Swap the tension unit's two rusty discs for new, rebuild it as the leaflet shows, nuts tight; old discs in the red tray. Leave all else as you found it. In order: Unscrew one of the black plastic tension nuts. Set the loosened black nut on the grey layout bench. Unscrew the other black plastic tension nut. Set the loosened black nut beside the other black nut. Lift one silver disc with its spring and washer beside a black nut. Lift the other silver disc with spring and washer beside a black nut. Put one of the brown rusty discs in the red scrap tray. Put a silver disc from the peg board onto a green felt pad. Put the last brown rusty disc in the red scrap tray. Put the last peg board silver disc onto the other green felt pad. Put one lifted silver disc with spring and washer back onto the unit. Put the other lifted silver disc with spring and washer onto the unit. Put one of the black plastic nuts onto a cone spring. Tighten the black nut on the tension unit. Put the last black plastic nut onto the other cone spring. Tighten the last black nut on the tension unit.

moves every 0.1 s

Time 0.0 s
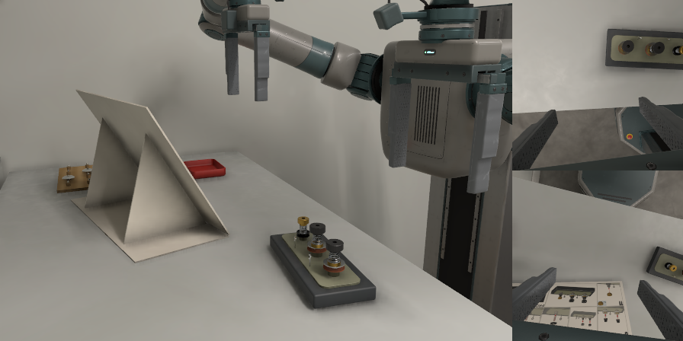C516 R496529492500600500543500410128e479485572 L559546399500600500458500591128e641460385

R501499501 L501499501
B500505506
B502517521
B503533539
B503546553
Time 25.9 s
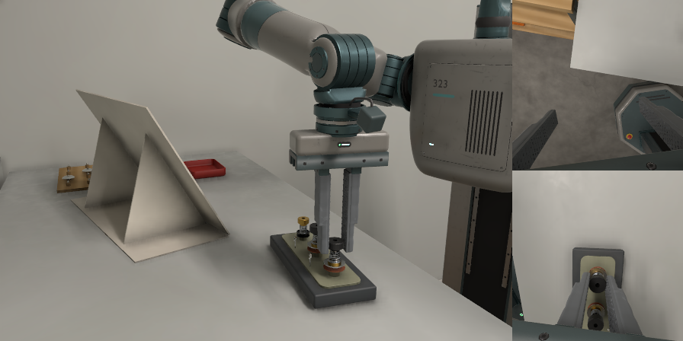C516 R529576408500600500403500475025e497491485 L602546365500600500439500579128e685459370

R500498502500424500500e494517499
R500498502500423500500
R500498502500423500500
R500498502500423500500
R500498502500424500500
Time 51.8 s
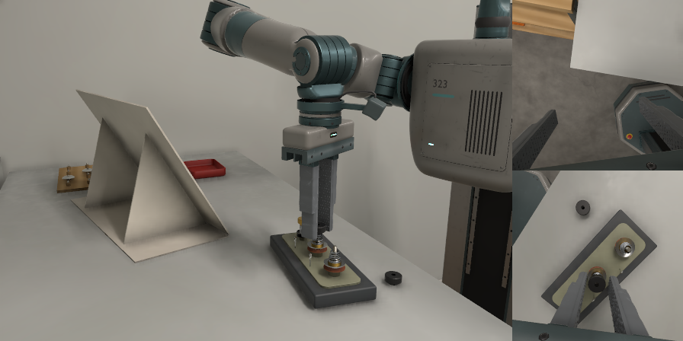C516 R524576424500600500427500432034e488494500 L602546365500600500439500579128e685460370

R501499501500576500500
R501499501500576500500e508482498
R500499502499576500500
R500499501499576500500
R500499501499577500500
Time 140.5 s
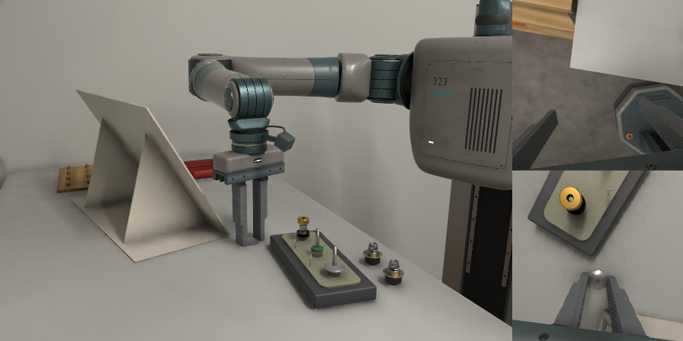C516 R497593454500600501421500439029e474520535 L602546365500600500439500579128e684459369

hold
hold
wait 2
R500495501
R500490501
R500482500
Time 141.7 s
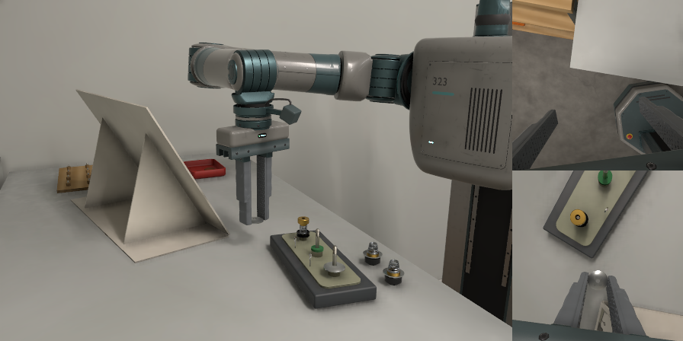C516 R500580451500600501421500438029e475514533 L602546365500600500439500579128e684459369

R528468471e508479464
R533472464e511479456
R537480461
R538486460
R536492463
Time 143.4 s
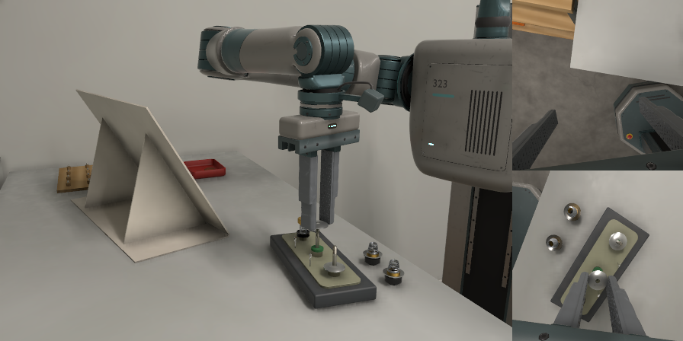C516 R524573424500600501421500438029e485507499 L602546365500600500439500579128e685459370

R500505502
R500506502
R500505502
hold
R501502502
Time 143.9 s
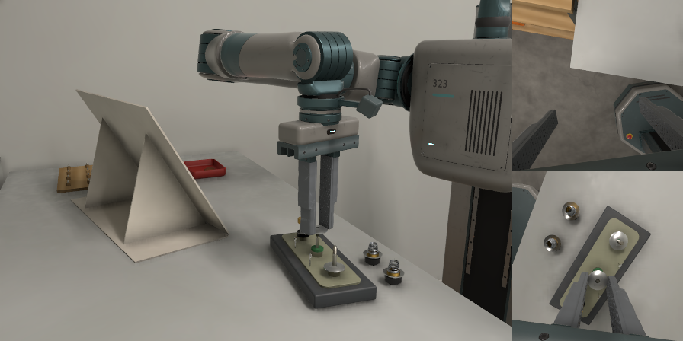C516 R524575424500600500421500439029e484508499 L602546365500600500439500579128e685459370

R501502501
R500502501
R500503501
R500504501
R500506502
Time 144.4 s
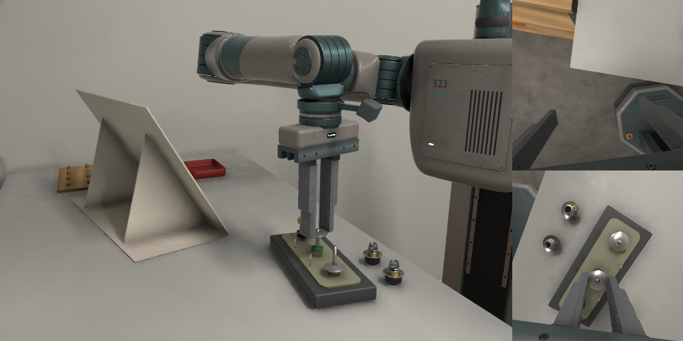C516 R524576424500600500421500439029e484509499 L602546365500600500439500579128e685459370

R500506502
R500507502
R500506501
R501507501
R501507501
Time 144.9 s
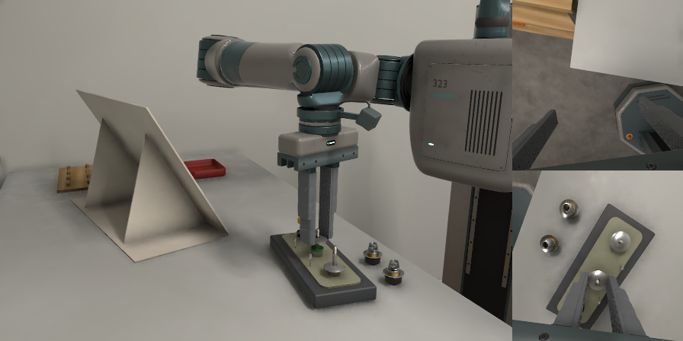C516 R524579425500600500421500439029e484511499 L602546365500600500439500579128e685459370

R501507501
R500507501
R500507501
R500507501
hold
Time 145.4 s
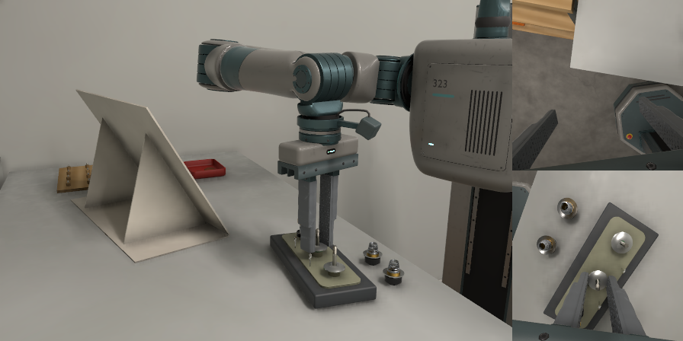C516 R524582424500600500421500439029e484513499 L602546365500600500439500579128e685459370

hold
hold
hold
R500499502500500500515
R500499502500500500512
hold
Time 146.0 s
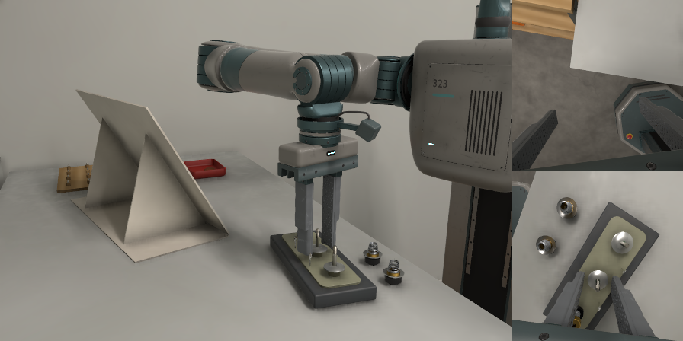C516 R524583425500600500421500439041e484513499 L602546365500600500439500579128e685459370

hold
R500496501
R500489501
R500479501
R501470501
R508468498e505480496
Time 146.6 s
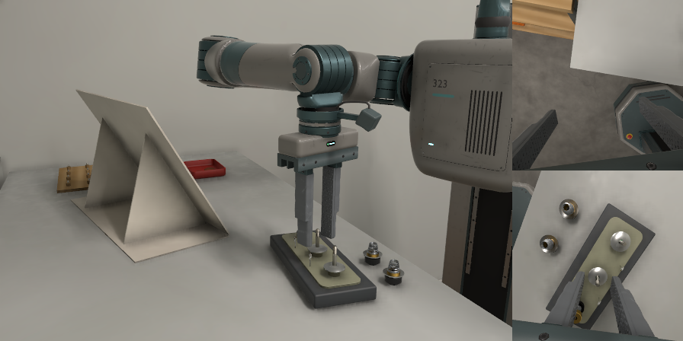C516 R524578425500600500421500439041e484510499 L602546365500600500439500579128e685459370

R522473493500502500500e511481484
R538483487500503500500e517485472
R551494481500504500500
R557502479500504500500
R557510479500505500500
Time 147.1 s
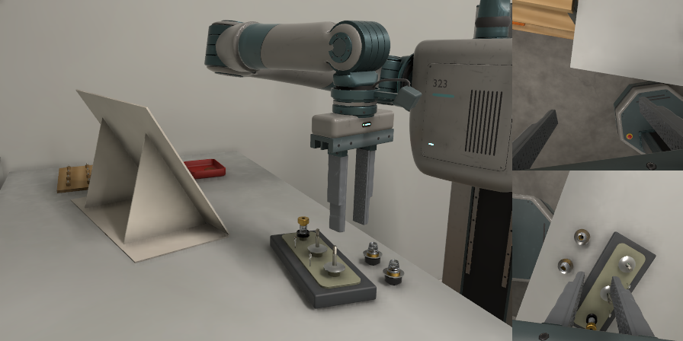C516 R538572419500600500419500442041e491504489 L602546365500600500439500579128e685459370

R548514483500505499500
R536518488500505499500
R522516493499504499500
R511511497
R504504500499501500500
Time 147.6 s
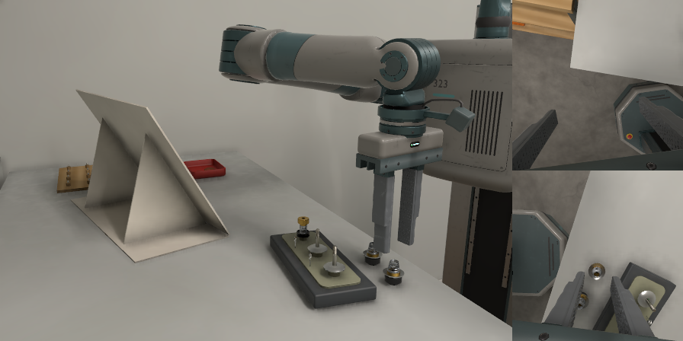C516 R552578414500600500415500447041e498507478 L602546365500600500439500579128e684459370

hold
hold
hold
R501507501
R501516501
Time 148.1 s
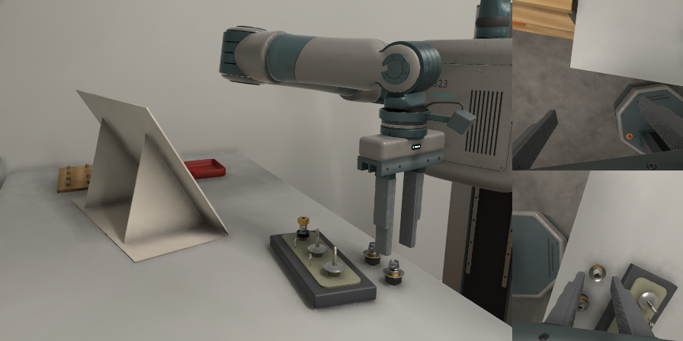C516 R553579414500600500415500447041e498507478 L602546365500600500439500579128e684459370

R501526501
R500530501
R500526501
R500519502
hold
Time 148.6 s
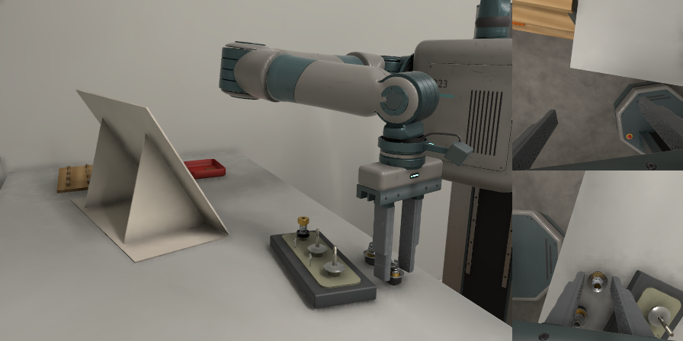C516 R553589414500600500415500447041e497514477 L602546365500600500439500579128e684459370

hold
R500500501
R500500501500500500460
hold
R500499501
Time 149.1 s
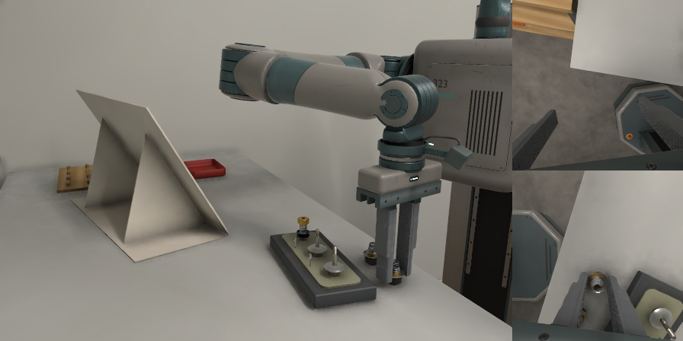C516 R553590414500600500415500447031e497515477 L602546365500600500439500579128e684459370

hold
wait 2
R500497501
R500494501
R500491501
R500488501
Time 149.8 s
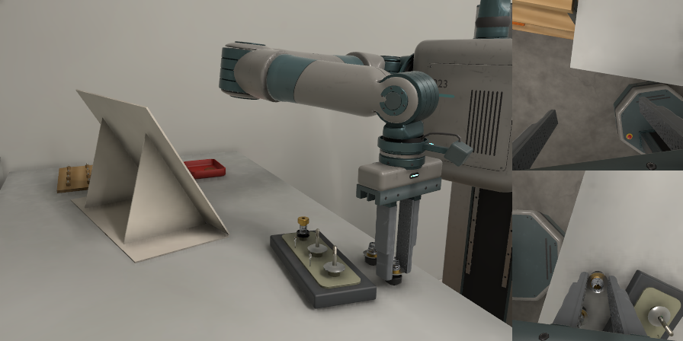C516 R553588414500600500415500447031e497514477 L602546365500600500439500579128e684459370

R500485501500496500500
R499482501500491500500
R498478501500487500500
R495473500500486500500
R489469499500485500500
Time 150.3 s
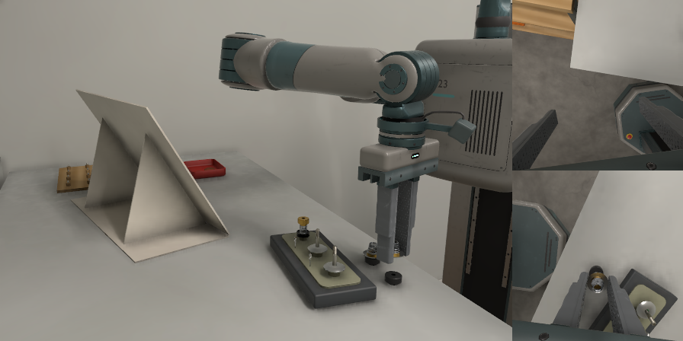C516 R552580413500600500423500436031e497510478 L602546365500600500439500579128e684459370

R481467497500485500500
R471470494500485500500
R464475493500486500500
R461484492500486500500
R462491492500486500500
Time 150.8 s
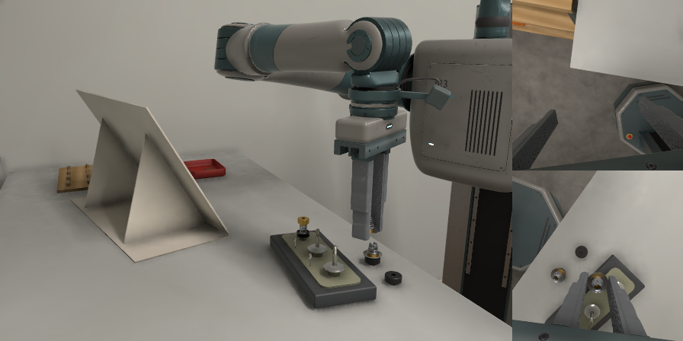C516 R539570410501600500437501422031e495506482 L602546365500600500439500579128e684459370

R466498493500485501500
R472502494499485501500
R478504496499485501500
R484506498499486500500
R491504499500490500500
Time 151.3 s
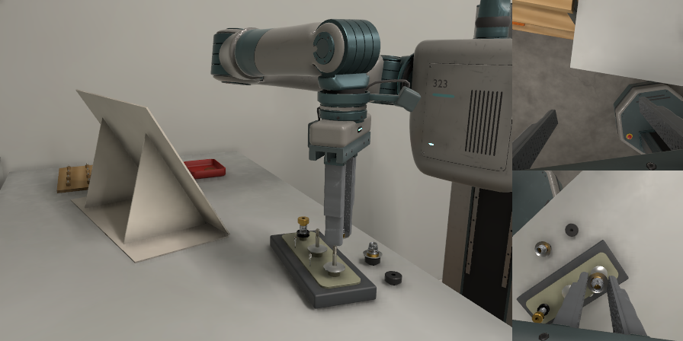C516 R529572408500600500454500411031e493508484 L602546365500600500439500579128e685459370

hold
hold
hold
hold
R500500502
R500502502
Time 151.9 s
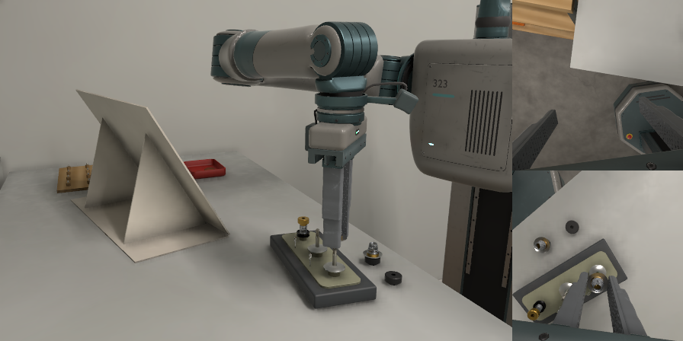C516 R529572408500600500457500410031e493509484 L602546365500600500439500579128e685459370

R500504502
R501506502
R501505502
R501504501
R500503501
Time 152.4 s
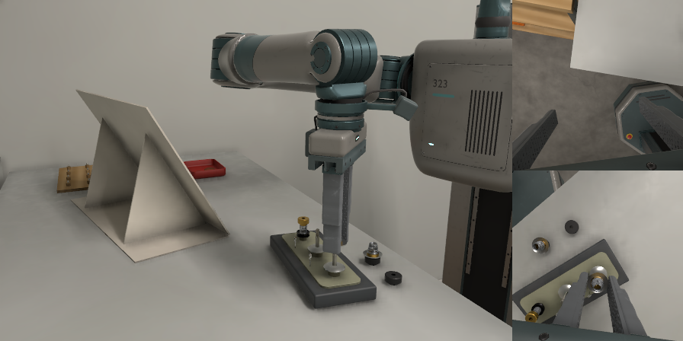C516 R529575408500600500457500410031e492510484 L602546365500600500439500579128e685459370

R500502501
R500502501
R500502502
R500503502e500500500
R500504502
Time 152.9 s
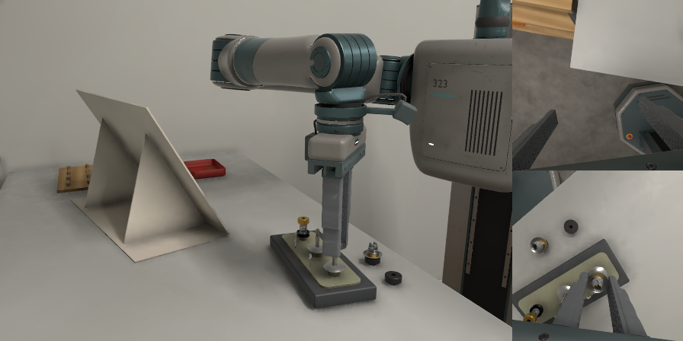C516 R529576408500600500457500410031e492511484 L602546365500600500439500579128e685459370

R501505501
R501506501
R501507501
R500507501
R500507501
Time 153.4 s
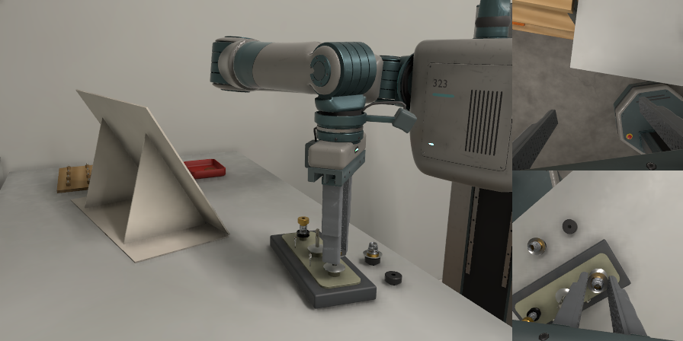C516 R529579408500600500457500410031e492512484 L602546365500600500439500579128e685459370

R500507501
R500507501
R500507502
R500506502
hold
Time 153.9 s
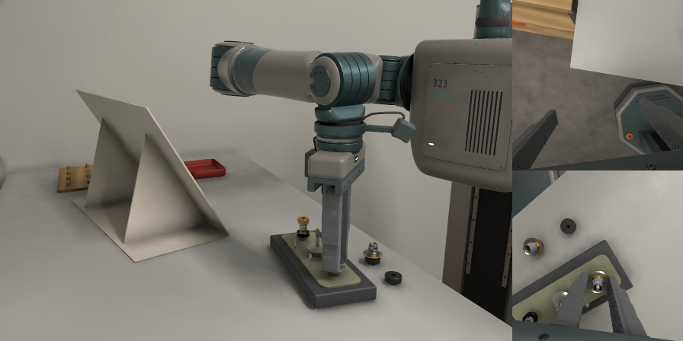C516 R529582408500600500457500410031e492513484 L602546365500600500439500579128e685459370

hold
hold
R501499501499500500515
R501499501499500500510
hold
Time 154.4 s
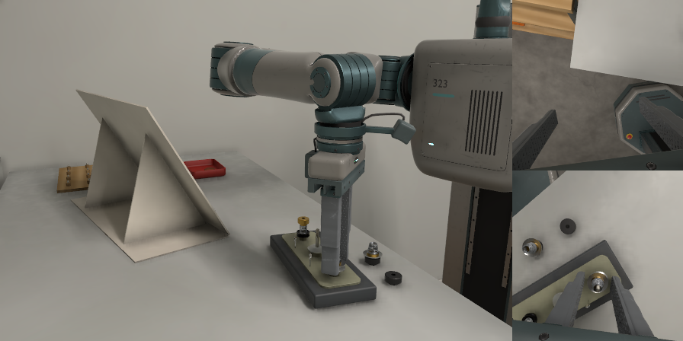C516 R529582408500600500457500410041e492514485 L602546365500600500439500579128e685459370

R500493501
R500486501
R500476501
R501470502
R508471511500499500500
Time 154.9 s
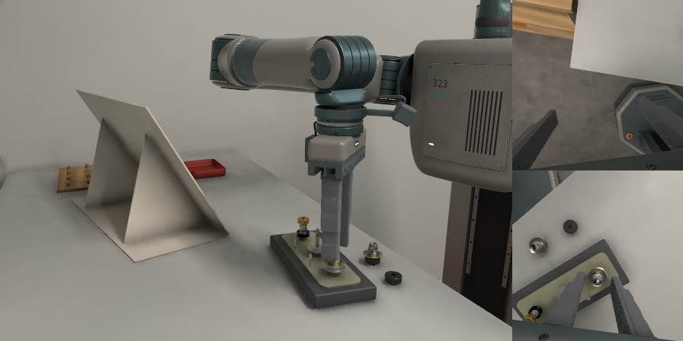C516 R529575408500600500457500410041e492511485 L602546365500600500439500579128e685459370

R519477523
R530487536500498500500
R538497545500498500500
R540506548501497500500
R539513546
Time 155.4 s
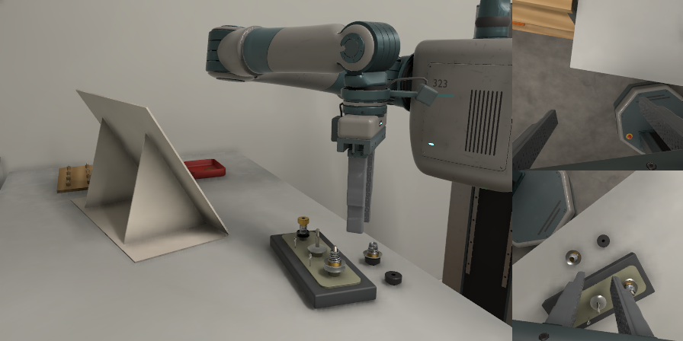C516 R541572422499600499460499408041e490507489 L602546365500600500439500579128e685459370

R531517536501498499500
R522519526501498499500e497509502
R513515515e499506500
Re500503499
R503503503500499500500
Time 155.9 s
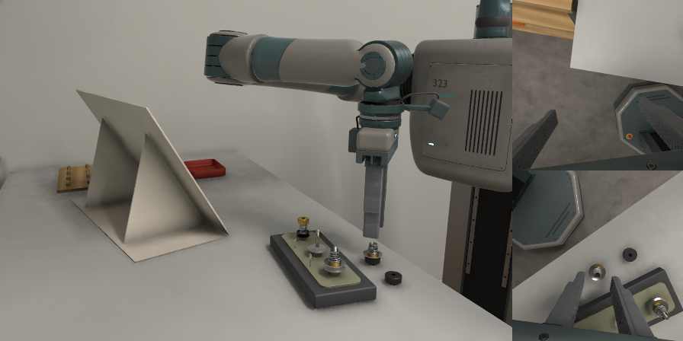C516 R549578430500600500462500408041e489509490 L602546365500600500439500579128e684459370

hold
hold
R500499502
R500502502
R500509502
R500518501
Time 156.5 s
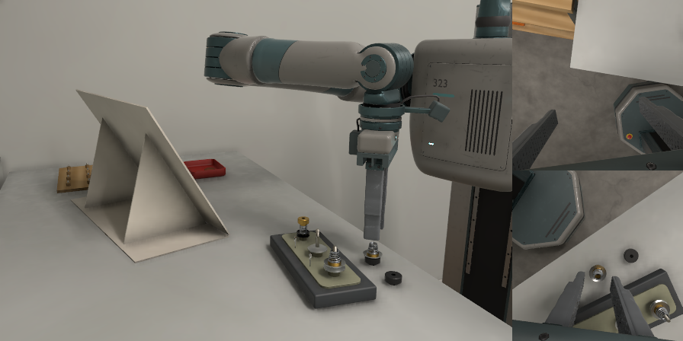C516 R549580430500600500462500407041e489509490 L602546365500600500439500579128e684459370

R500527501
R500529501
R500524501
R500516501
hold
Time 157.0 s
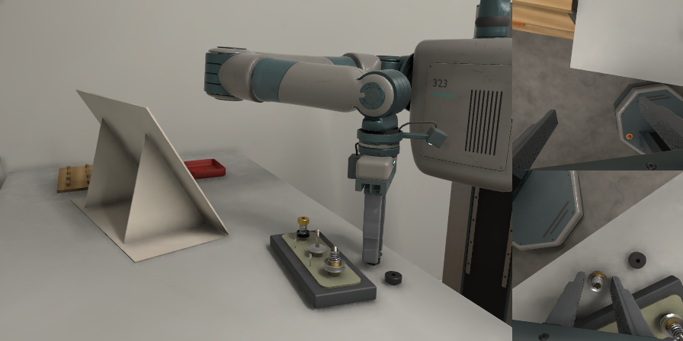C516 R549589430500600500462500407041e488516490 L602546365500600500439500579128e684459370

hold
hold
R500499501500500500460
hold
hold
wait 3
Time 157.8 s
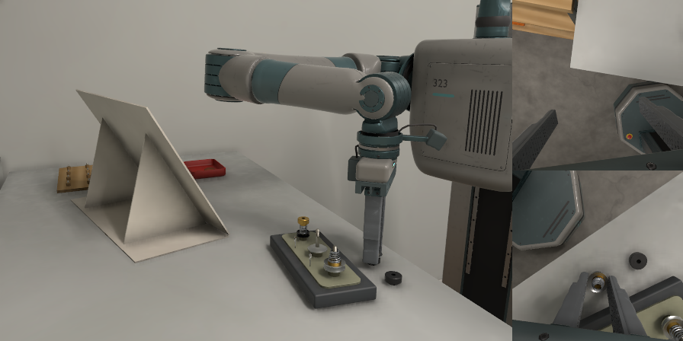C516 R549590430500600500462500407031e488517489 L602546365500600500439500579128e684459370

R501497502
R501495502
R500491501
R500488501500501500500
R500485501500504500500
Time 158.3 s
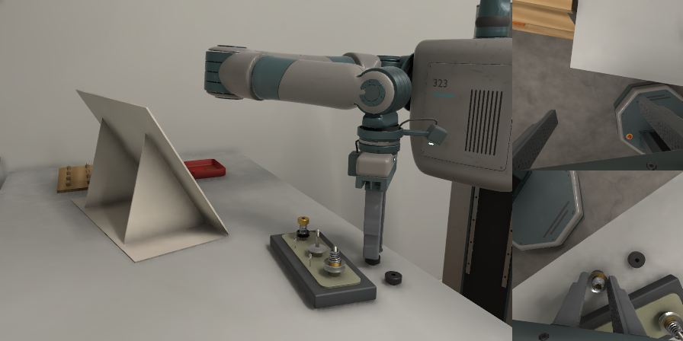C516 R549587430500600500462500408031e489515490 L602546365500600500439500579128e684459370

R499482501500508500500
R497478501500512500500
R494473500500513500500
R489469498500514500500
R482467496500513500500
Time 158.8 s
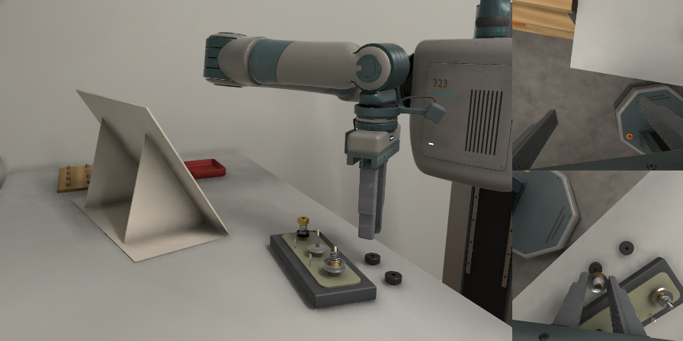C516 R546578430500600500448500415031e488510491 L602546365500600500439500579128e684459370

R472470494500513500500
R464475492499513500500
R460484492499514500500
R461491492500514500500
R466498493500513500500
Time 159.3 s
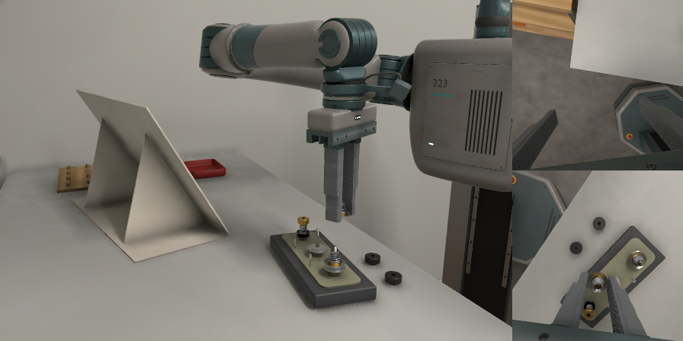C516 R532570426501600500433501426031e486506497 L602546365500600500439500579128e684459370

R471502494500513501500
R478505496500513501500
R484506498500513501500e498501504
R491504499499509500500
hold
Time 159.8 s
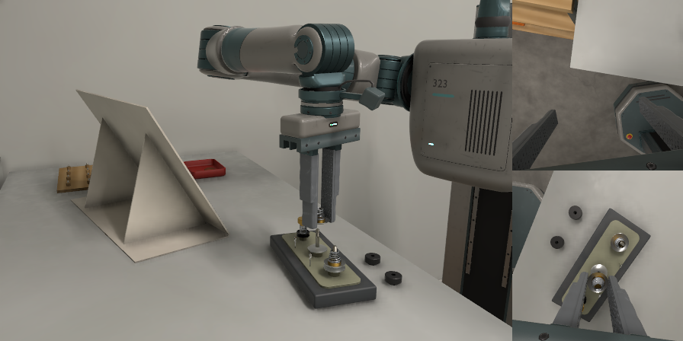C516 R525572424500600500422500438031e485506499 L602546365500600500439500579128e685459370

R499500501499502500500
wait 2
R500499501
R500500501
R500502501
R500505501
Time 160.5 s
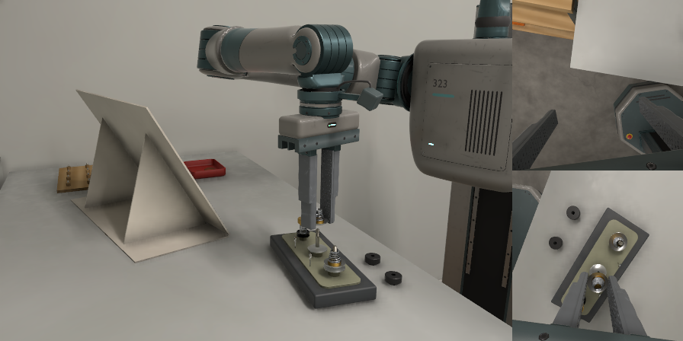C516 R525572424500600500421500439031e485506500 L602546365500600500439500579128e685459370

R500506501
R500505501
R501504501
hold
R501502501
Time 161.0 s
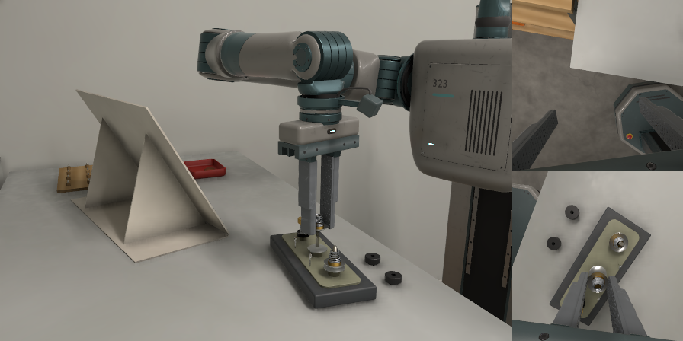C516 R525575424500600500421500439031e485508499 L602546365500600500439500579128e685459370

R500502501
R500503501
R500504501
R500505502
R500506502
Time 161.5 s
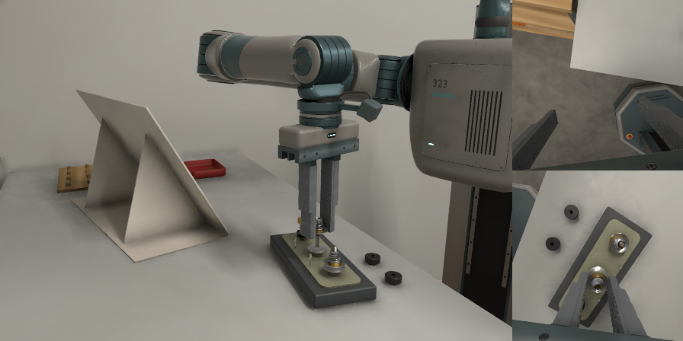C516 R525576424500600500421500439031e484509499 L602546365500600500439500579128e685459370

R500507502
R500507501
R500507501
R501507501
R501507501
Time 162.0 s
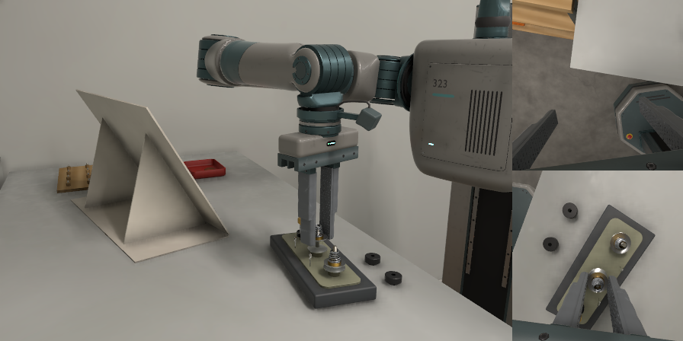C516 R524579424500600500421500439031e484511499 L602546365500600500439500579128e685459370

R501507501
R500506501
R500505501
hold
hold
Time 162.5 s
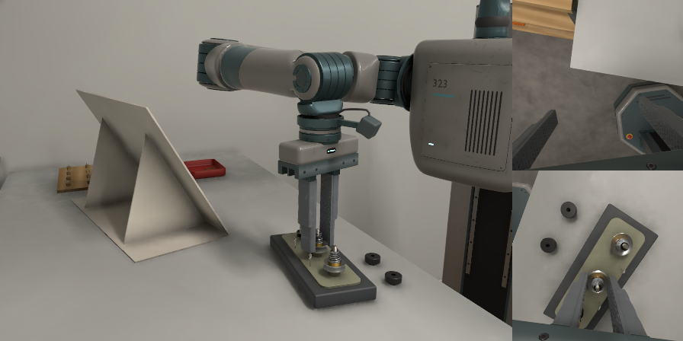C516 R525582424500600500421500439031e484512499 L602546365500600500439500579128e685459370

hold
R500499502500500500514
R500499502500500500510
hold
hold
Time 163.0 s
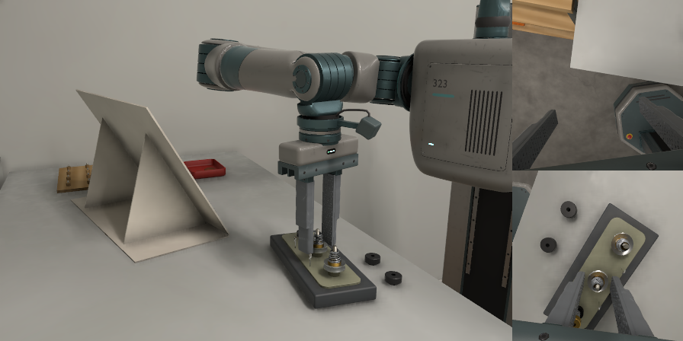C516 R525582424500600500421500439041e484512499 L602546365500600500439500579128e685459370

hold
R501494501
R501487501
R500477501
R501470501500500500495
R508469498
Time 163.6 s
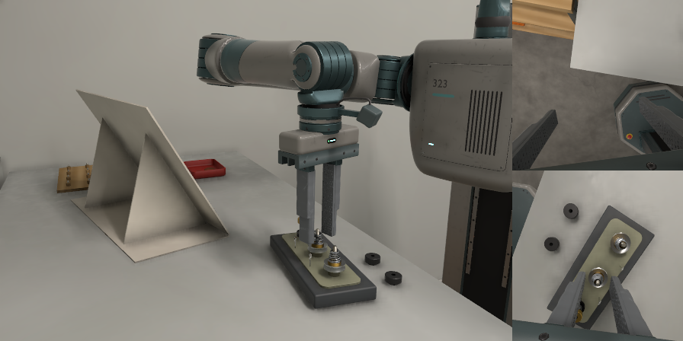C516 R525577424500600500421500439036e484509499 L602546365500600500439500579128e685459370

R518473494
R531484489
R542496485
R549507483
R551516482e522504462
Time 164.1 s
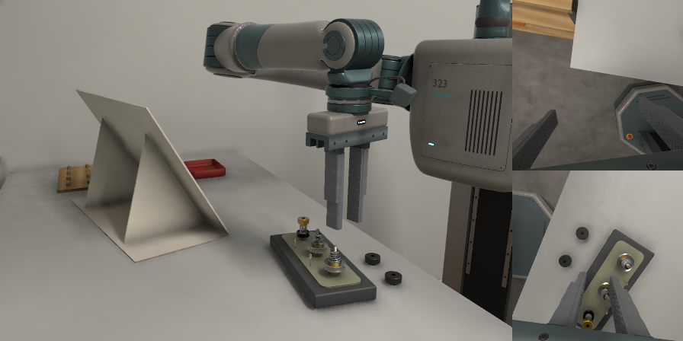C516 R536571420500600500421500439036e490505490 L602546365500600500439500579128e685459370

R547523484
R540527486
R530527490
R519524494
R511517498
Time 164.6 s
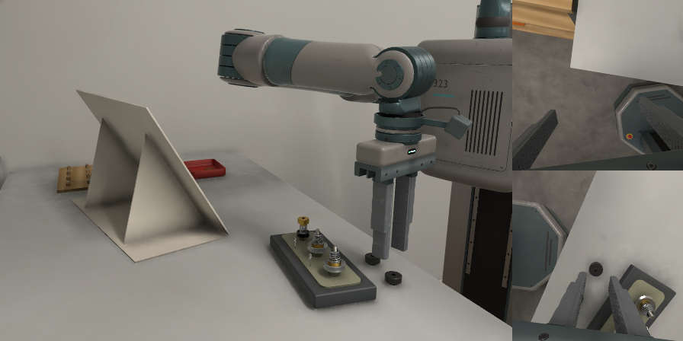C516 R552581414500600501421500439036e497509479 L602546365500600500439500579128e684459370

hold
hold
R500500501
hold
hold
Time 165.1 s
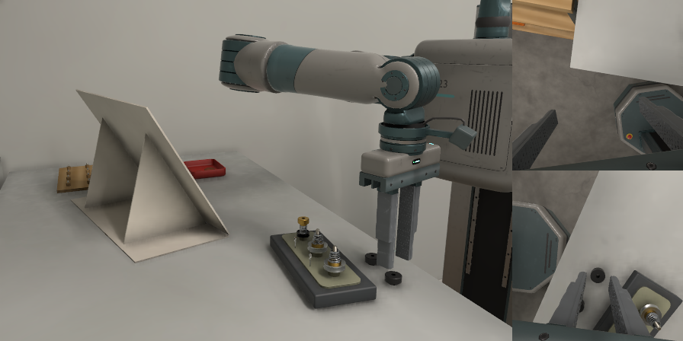C516 R553584414500600500421500439036e497511478 L602546365500600500439500579128e684459370

R500499501
hold
R500503501
R501508501
R500514501
R500518501
R500518501
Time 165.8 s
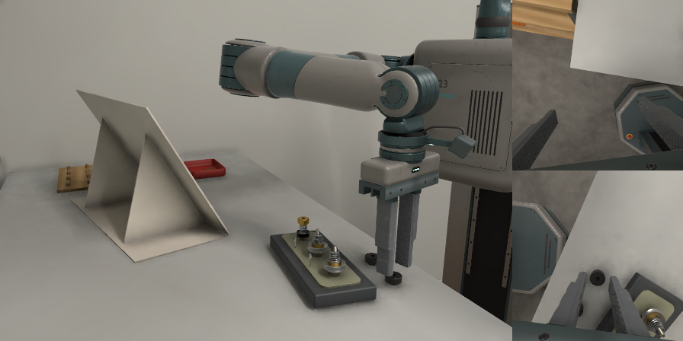C516 R553587413500600500421500439036e497513477 L602546365500600500439500579128e684459370

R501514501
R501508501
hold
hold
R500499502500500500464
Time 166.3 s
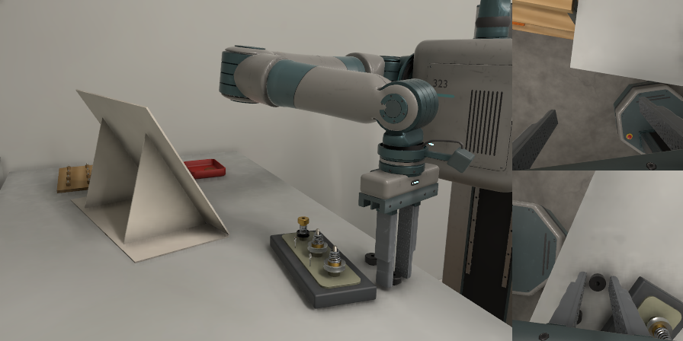C516 R553591413500600500421500439036e497516477 L602546365500600500439500579128e684459370

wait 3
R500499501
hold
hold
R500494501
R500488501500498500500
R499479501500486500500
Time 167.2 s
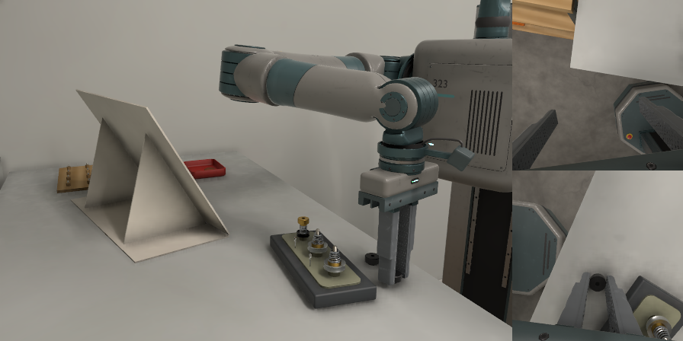C516 R553590414500600500421500439025e497515477 L602546365500600500439500579128e684459370

R497472501500472500500
R491462499500462500500
R483454497500457500500
R470453494500456500500
R460458492500455500500
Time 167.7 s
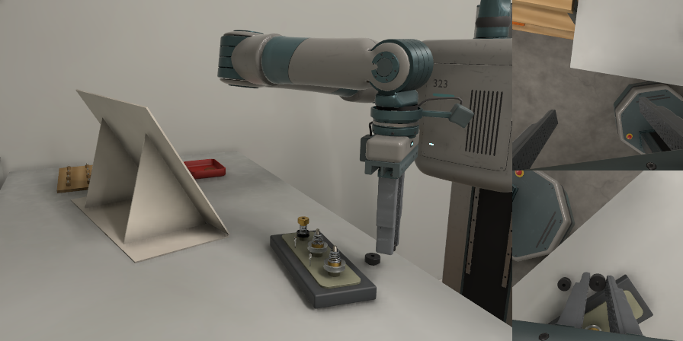C516 R548576412500600500458500409025e496508480 L602546365500600500439500579128e684459370

R452471490500455500500
R451485489500455500500
R459498491500455501500
R470506494499457501500
R483506497499468501500
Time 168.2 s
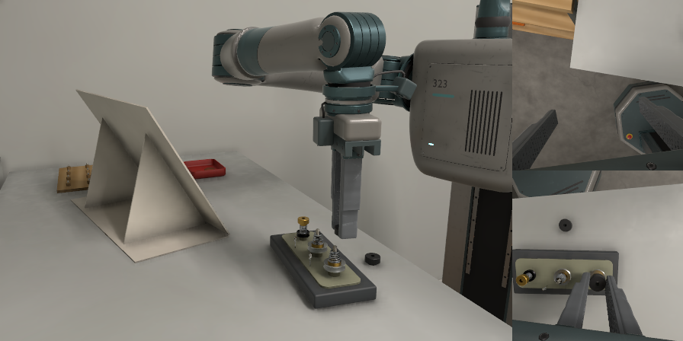C516 R531570408500600501518500402025e493509484 L602546365500600500439500579128e684459370

hold
R498501501
hold
hold
hold
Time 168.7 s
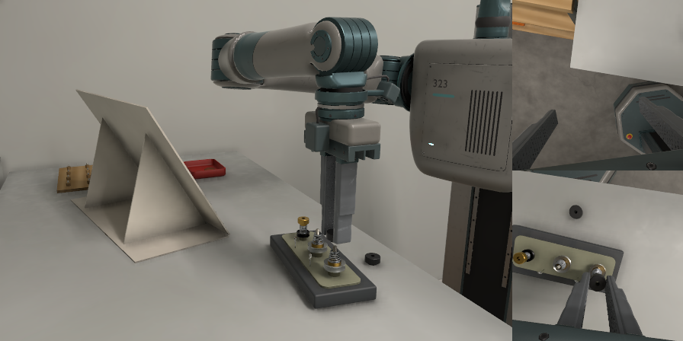C516 R529571408500600500534500406025e493510484 L602546365500600500439500579128e685459370

R501500502
R501502502
R501504502
R501505502
R500504502
hold
